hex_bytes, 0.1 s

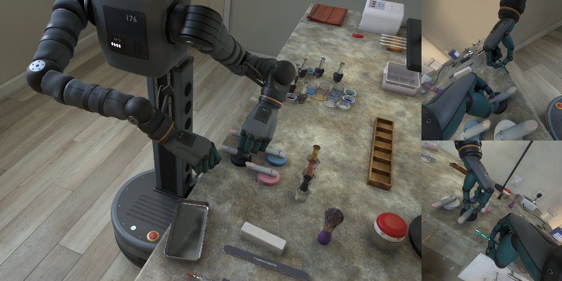R 11 610 607, 25 96 10, 92 -20 -35, 0, tips 18 38 107, 19 53 108, 7 45 63, -10 43 56, -22 42 51. L 109 606 668, -18 98 2, 38 5 92, 2, tips 17 -35 124, 16 -61 126, 6 -43 68, -10 -42 60, -21 -40 55. Camera 639, 3 65 76, 100 -4 0

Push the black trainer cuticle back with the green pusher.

7EF82C83A81A7CF80BFFF8008008008008008008008008008008008008008008008067FE7F680880E7F6FFF800800800800800800800800800800800800800800800
